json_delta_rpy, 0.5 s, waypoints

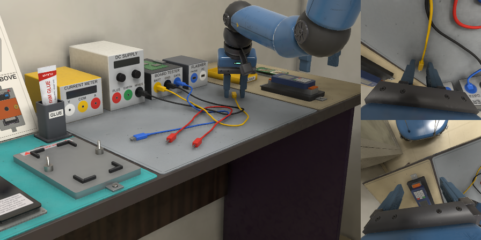R 453 -86 102, 0 0 -100, 0 100 0, 94. L 602 65 18, 29 -21 -93, 58 81 0, 31. Base. Camera -398 921 400, 78 -53 -33, -56 -83 0

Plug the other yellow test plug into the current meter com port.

{"right": {"position": {"x": -0.1, "y": 0.2, "z": 0.1}}, "left": {"position": {"x": -0.3, "y": 0.3, "z": 0.0}, "grip": 0.00}}
